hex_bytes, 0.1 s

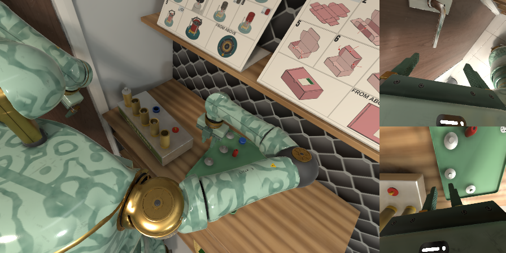R 124 640 462, -1 100 -1, 81 0 -59, 28. L -420 489 502, -63 74 24, 60 65 -47, 110. Base. Camera 772, 6 76 64, 100 -8 0

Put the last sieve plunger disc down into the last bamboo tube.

86E91C8387F68067D2BDC800800800800800800000800800800
